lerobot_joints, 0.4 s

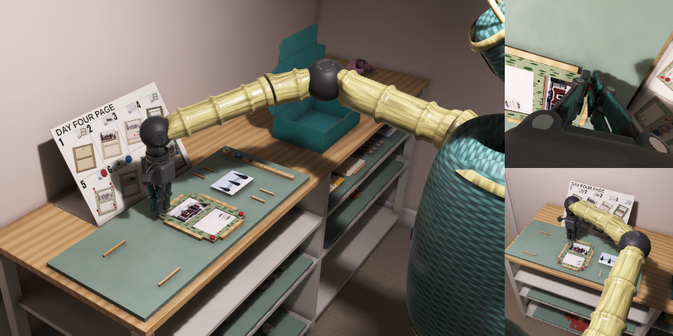R joints 98 10 70 66 105 76 -36, 896 79 61, 0 0 -100, 100 -2 0, 8. Torso joints 595. Camera -69 1143 1044, 45 -73 -52, -84 -54 3
{"j1.pos": 97.7, "j2.pos": 9.5, "j3.pos": 69.5, "j4.pos": 65.7, "j5.pos": 105.3, "j6.pos": 75.8, "j7.pos": -35.9, "grip.pos": 7, "t1.pos": 595.0}

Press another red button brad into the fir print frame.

{"j1.pos": 97.1, "j2.pos": 9.4, "j3.pos": 69.2, "j4.pos": 65.6, "j5.pos": 104.9, "j6.pos": 75.2, "j7.pos": -35.8, "grip.pos": 0, "t1.pos": 595.0}
